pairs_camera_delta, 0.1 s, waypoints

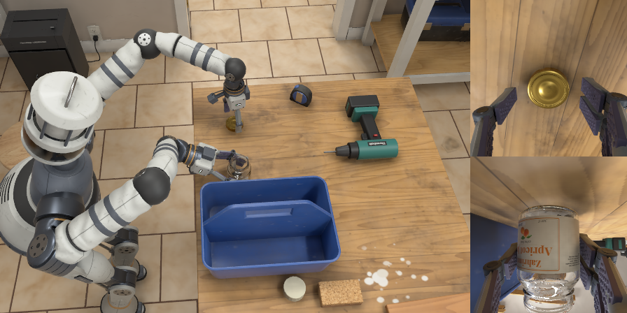R 13 46 1389, 91 32 28, 12 -82 55, 69. L -2 -128 1524, 0 55 83, -28 -80 53, 83. Camera 1229, 0 -56 -83

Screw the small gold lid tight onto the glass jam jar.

R: position x=+0 y=+0 z=+0 rotation rx=+0.0 ry=+0.1 rz=+0.0 grip=-14 | L: position x=+0 y=+9 z=+12 rotation rx=-0.4 ry=+0.3 rz=+0.1
